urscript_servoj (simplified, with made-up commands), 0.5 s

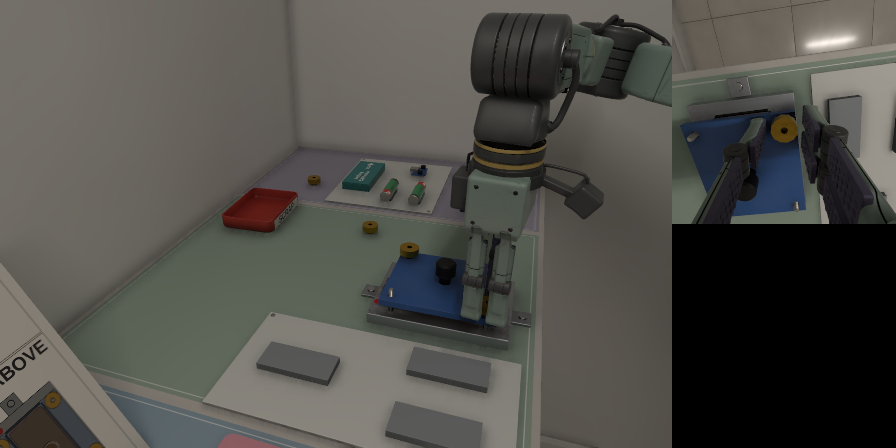R joints 51 93 -78 119 -81 99 -93, 636 61 880, 0 0 -100, 31 95 0, 34. Torso joints 619. Camera 709 532 1204, 17 -87 -46, -98 -18 -3
servoj([0.8958, 1.6291, -1.3617, 2.0855, -1.4148, 1.7224, -1.6209])
rq_move(184)
set_torso([0.619])

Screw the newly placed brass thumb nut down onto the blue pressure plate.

servoj([0.8975, 1.6425, -1.3656, 2.0856, -1.4045, 1.7137, -2.5242])
rq_move(255)
